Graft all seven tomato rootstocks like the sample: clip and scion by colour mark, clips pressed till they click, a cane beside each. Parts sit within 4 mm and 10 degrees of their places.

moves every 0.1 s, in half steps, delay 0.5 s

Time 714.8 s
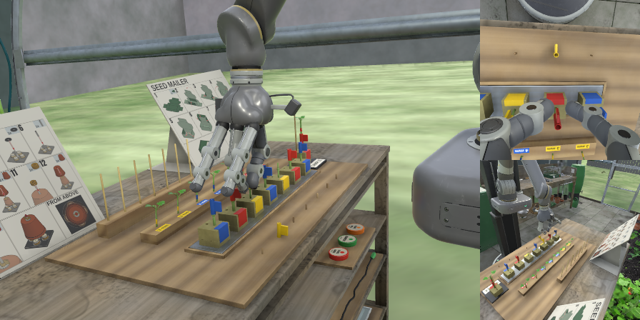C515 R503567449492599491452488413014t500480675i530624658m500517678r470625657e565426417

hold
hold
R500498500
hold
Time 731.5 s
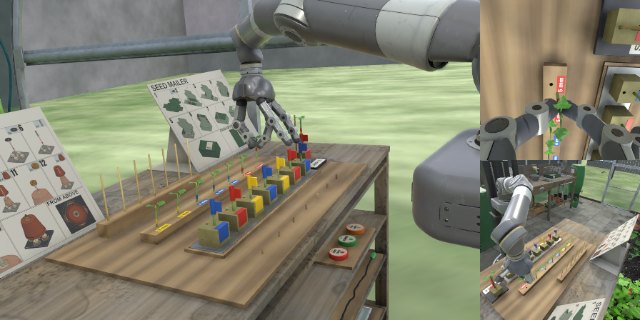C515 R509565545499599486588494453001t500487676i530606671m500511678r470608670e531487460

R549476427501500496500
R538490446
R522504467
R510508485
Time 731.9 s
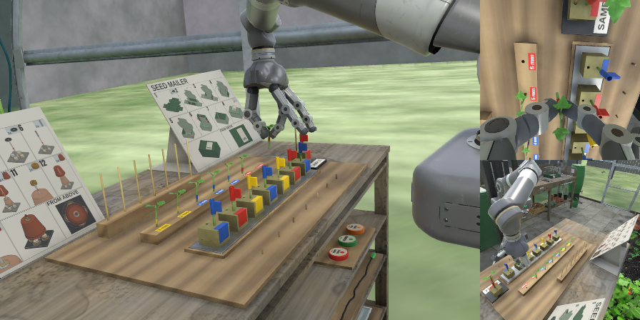C515 R520557529501599489588494453001t500487676i530606671m500511678r470608670e524470443

R503504495499500497500
hold
R500500500
hold
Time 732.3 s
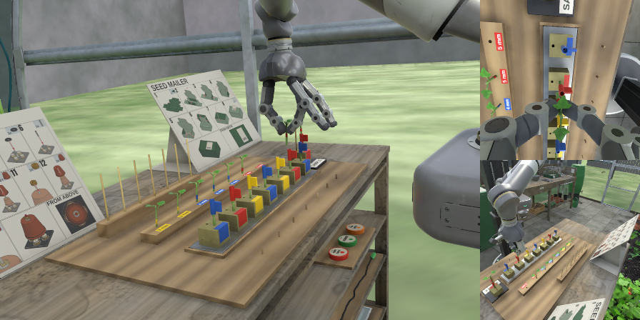C515 R526555519502599489588493453001t500487676i530606671m500511678r470608670e523461432

R498502499498498499500
R498502499
R498504499501498498500
R500506500
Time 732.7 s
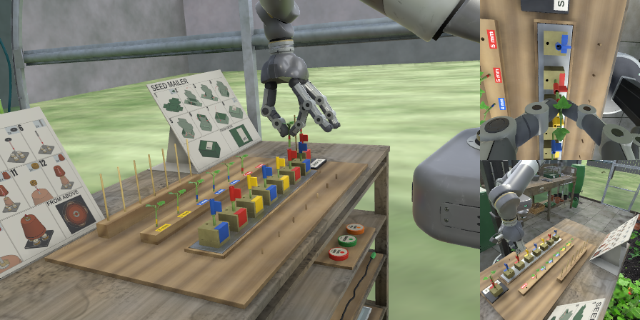C515 R527556519503599489588492453001t500487676i530606671m500511678r470608670e523461431

R500506500
R500508500
R500506500
hold
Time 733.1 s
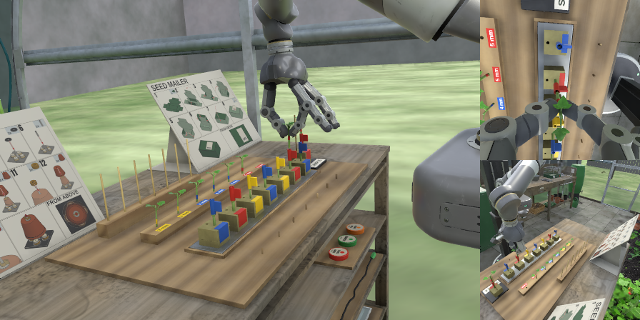C515 R526556519504599489588491454001t500487676i530606671m500511678r470608670e522461431

hold
R500506500
R500510500
R500512500
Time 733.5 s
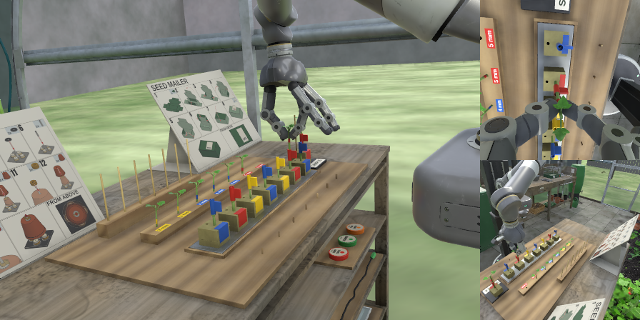C515 R526558519504599489588491454001t500487676i530606671m500511678r470608670e522462431

R502512501
hold
R500502500
hold
hold
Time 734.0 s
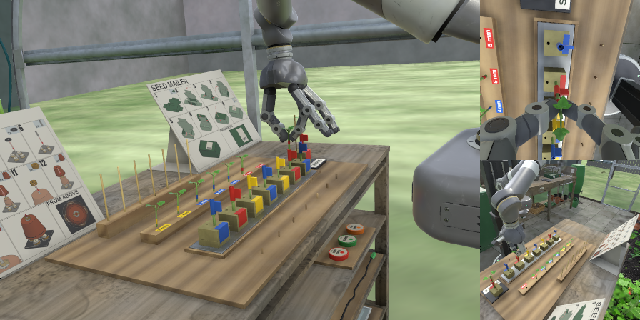C515 R526560519504599489588491454001t500487676i530606671m500511678r470608670e522463432

Rt500503499m500495498r500505497
Rt500501500m500498500r500502499
Rt500499500m500501500r500499500
Rt500498500m500502500r500498501
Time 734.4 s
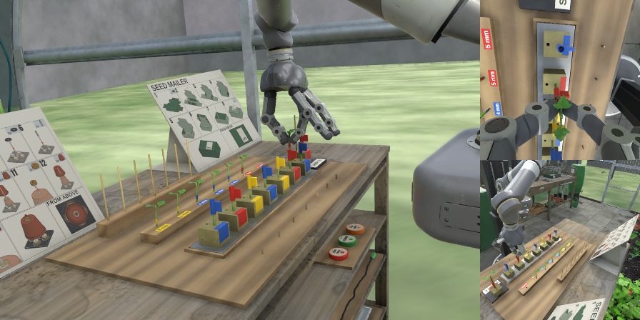C515 R526560519504599489588491454001t500487676i530606671m500511678r470608670e521463432

Rt500496500m500503500r500498501
Rt500495500m500504500r500501500
Ri500509494m500505500r500507495
Ri500513491m500504499r500512491
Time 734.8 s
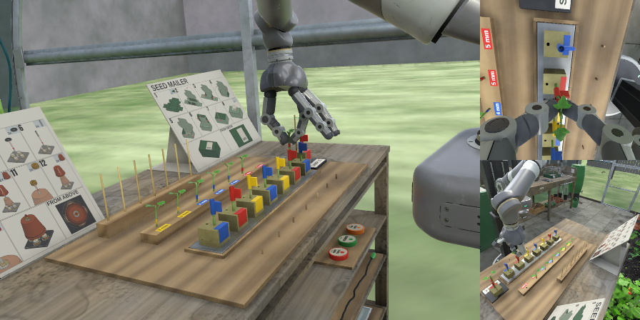C515 R526560519504599489588491454002t500486676i530606671m500511679r470610669e521463432

Ri500513491r500511491
Ri500510493r500510492
Ri500507494r500507494
Ri500504496
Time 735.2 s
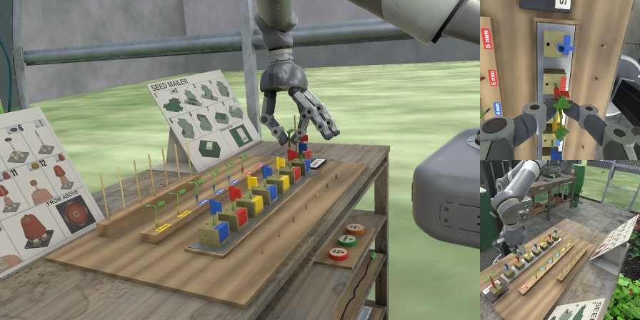C515 R526561519504599489588491454009t500482676i530606670m500515679r470609670e521463432

hold
Ri500502499
R500498500
R500484500
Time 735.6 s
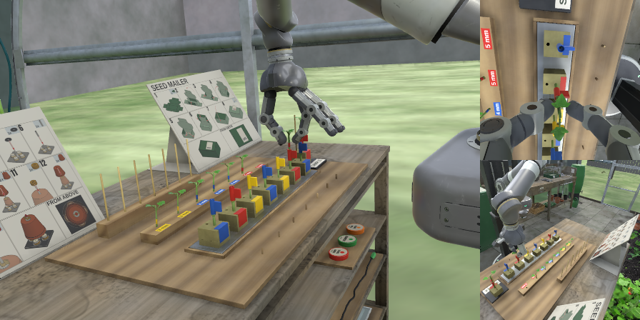C515 R526561519504599489588491454014t500481676i530621660m500518678r470622660e521463432

R500468500
R500450500
R493440500
R460446502
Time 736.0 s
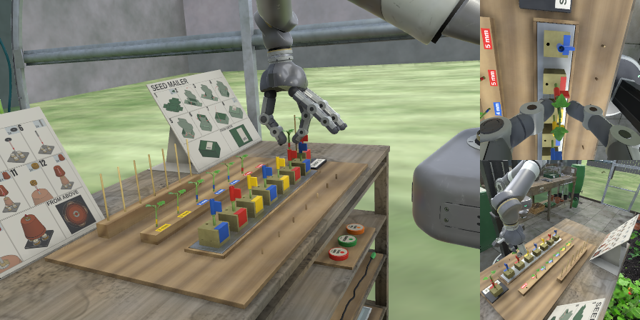C515 R526561519504599489588491454014t500481676i530625656m500518678r470624657e521463432

R423460507497500501500i500501499
R402476510496500502500
R400486510
R399494508498500503500
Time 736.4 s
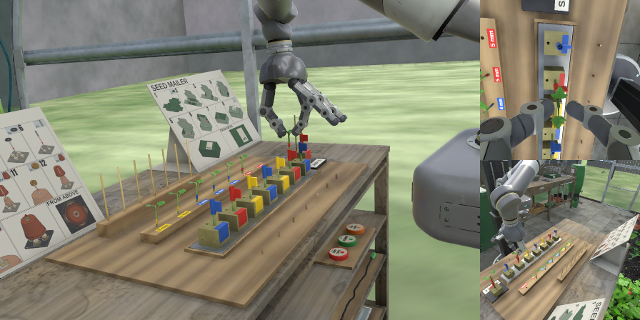C515 R526552519504599489588491454014t500481676i530624658m500518678r470624657e524459430

R400506506
R414536503499502504500
R433564499498502506500
R467582495498500506500e477544502
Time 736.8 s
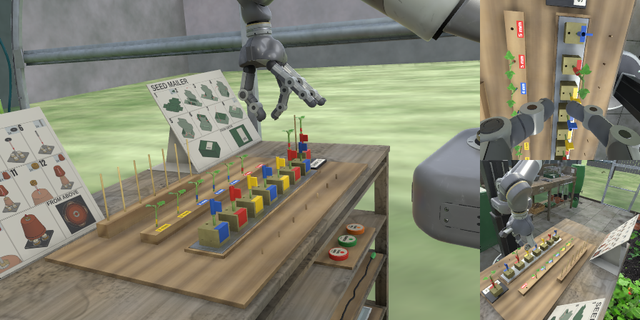C515 R509544520503599488588491454014t500481676i530624658m500518678r470624657e522463433

R496588492
R508572491
R509548494501500503500
R507524497
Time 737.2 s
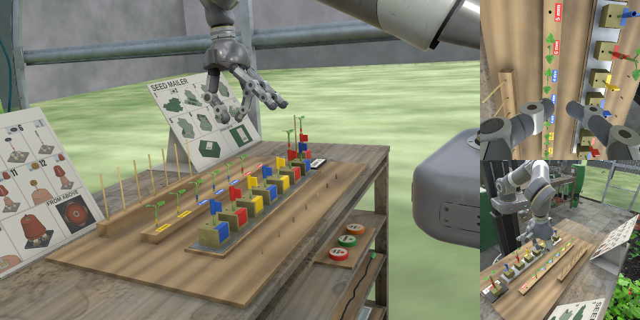C515 R487551521502599486588492453014t500481676i530623658m500518678r470624657e519474438

hold
hold
hold
R499520504492506497500
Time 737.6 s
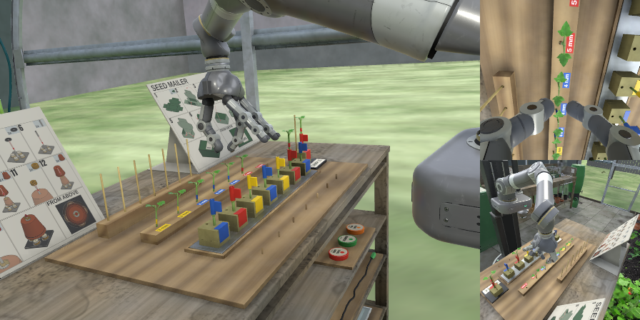C515 R487566520499599485588494454014t500481676i530623658m500518678r470624657e515479437

R500540507487510494500
R500550507491508496500
R499542502
R499528497
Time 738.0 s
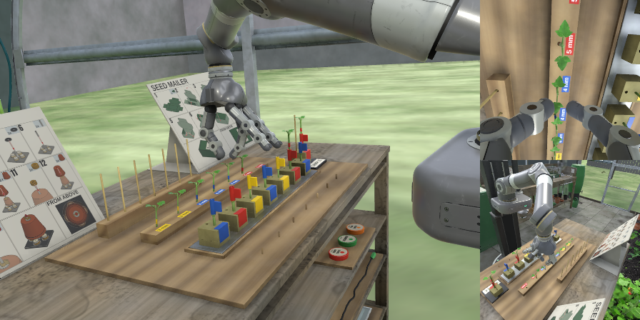C515 R488567520499599486588494454014t500481676i530623658m500518678r470624657e515479436

R500516500
R502508501
hold
hold
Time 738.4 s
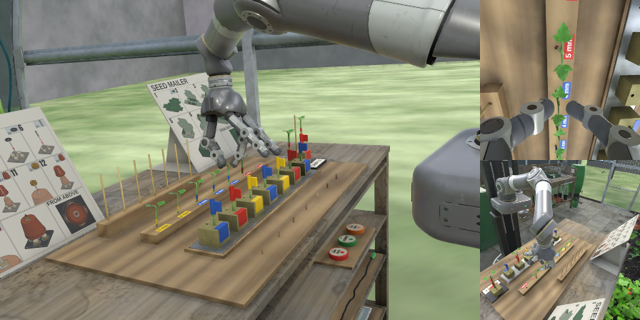C515 R487575521501598479586488450014t500481676i530623658m500518678r470624657e516487443

hold
Rt500505500m500496500
hold
Rt500505500m500495500
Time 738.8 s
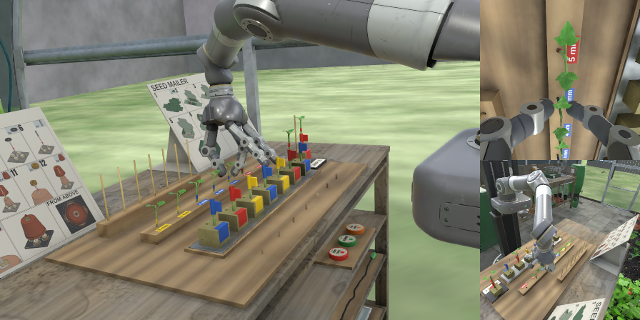C515 R488579520501598479586489450014t500481676i530623658m500518678r470624657e515488443

Rt500505500m500495500
Rt500505500m500495500
Rt500505500m500495500
Rt500502499i500501499m500498499
